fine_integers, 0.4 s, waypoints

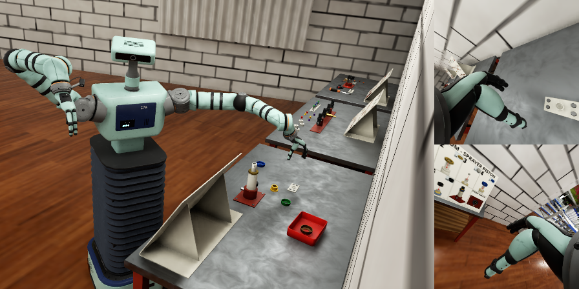R 418 -337 353, 0 0 -100, 100 0 0, 81, tips 13 -10 103, 18 89 104, 3 90 105. L 528 632 135, 0 0 -100, -11 -99 0, 72, tips 12 4 105, 18 -81 106, 3 -81 106. Base. Camera 1647 -539 850, -77 50 -40, 50 86 10
41803,-33739,35304,-22200,-22207,3,8060,1261,-1034,10330,1783,8897,10428,339,8961,10529,52812,63210,13477,-31349,1708,-6,7242,1224,377,10467,1777,-8114,10555,316,-8135,10557,0,0,0

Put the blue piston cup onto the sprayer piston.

41949,-33801,35193,-22188,-22196,23,8060,1258,-1031,10331,1785,8896,10429,337,8961,10529,52945,63167,13390,-31354,1704,38,7245,1230,367,10470,1773,-8135,10551,320,-8157,10556,-1829,-1855,844
